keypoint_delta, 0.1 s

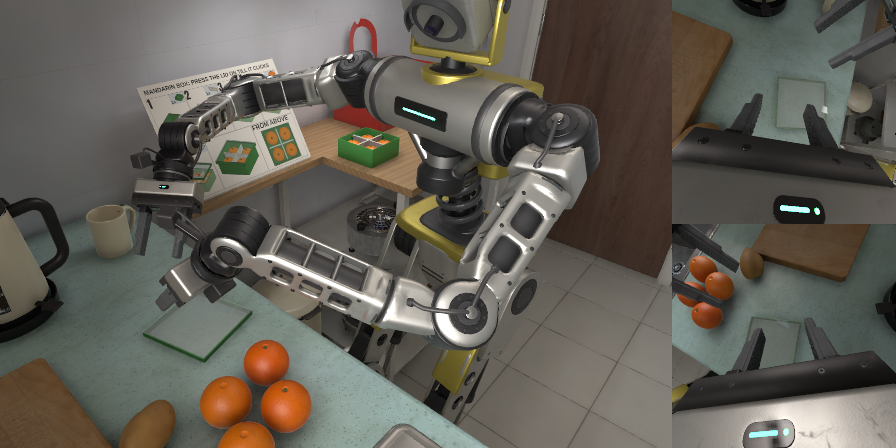R -305 481 714, -9 70 -70, -99 0 13, 56. L -236 482 602, -57 72 39, 57 0 82, 58. Base. Camera 632, 0 51 86, 100 0 0

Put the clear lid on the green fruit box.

R499520499456508511520509512 L510508516462502447518502507 B500500500
